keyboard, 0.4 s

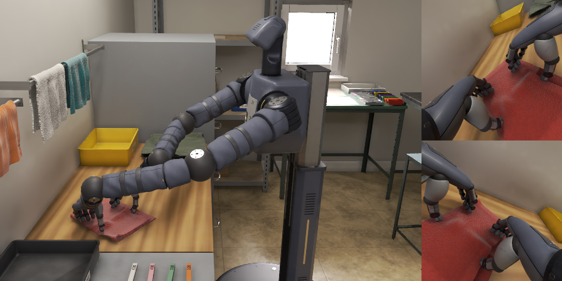R -300 706 1296, -14 98 -12, -94 -9 34, 63, tips 15 8 124, 21 86 125, 4 86 125, -13 86 122, -28 88 109. L -370 706 1195, 7 98 17, 64 9 -77, 63, tips 14 -8 124, 21 -86 125, 4 -86 125, -13 -87 122, -27 -88 109. Base. Camera 731, 0 33 94, 100 -1 0

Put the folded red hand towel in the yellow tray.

R> a1 f1 L> d1 f2 w1 thumb 1 1 0
